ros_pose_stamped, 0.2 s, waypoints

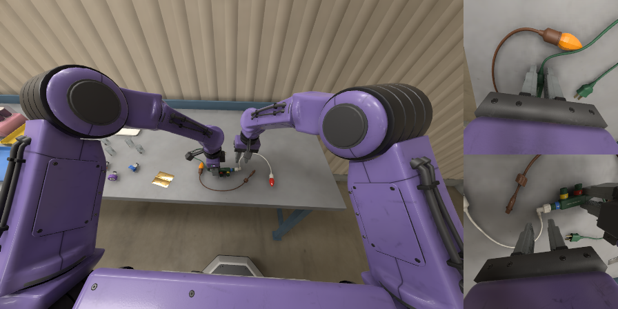R 538 -18 52, -2 15 -99, -12 98 16, 30. L 498 96 15, 0 0 -100, 99 13 0, 19. Camera 126 4 593, 63 3 -78, 5 -100 0
right_pose: {position: {x: 0.5384, y: -0.0182, z: 0.0524}, orientation: {x: 0.059, y: -0.995, z: -0.078, w: 0.006}}
right_gripper: {position: 0.0302}
left_pose: {position: {x: 0.4978, y: 0.0961, z: 0.0145}, orientation: {x: 0.658, y: 0.753, z: 0.002, w: 0.001}}
left_gripper: {position: 0.0190}

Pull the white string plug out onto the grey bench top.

right_pose: {position: {x: 0.5384, y: -0.0144, z: 0.0295}, orientation: {x: 0.060, y: -0.995, z: -0.085, w: 0.007}}
right_gripper: {position: 0.0175}
left_pose: {position: {x: 0.4976, y: 0.0966, z: 0.0145}, orientation: {x: 0.658, y: 0.753, z: 0.002, w: 0.000}}
left_gripper: {position: 0.0004}
